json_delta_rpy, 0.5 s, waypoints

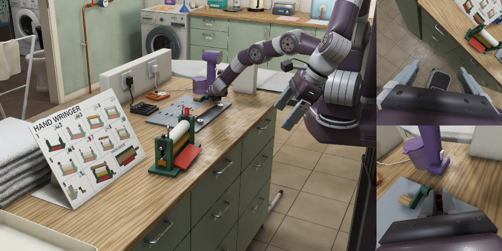R 553 -618 40, 23 -79 -57, -96 -29 1, 20. L 233 376 364, 49 -5 -87, 20 -97 16, 94. Base. Camera 272 1551 836, 17 -90 -40, -98 -19 0

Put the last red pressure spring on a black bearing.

{"right": {"position": {"x": 1.3, "y": 13.3, "z": 62.4}, "rotation": {"roll": -0.1, "pitch": -0.2, "yaw": 1.3}, "grip": 0.00}, "left": {"position": {"x": -0.3, "y": 0.0, "z": 0.1}}}
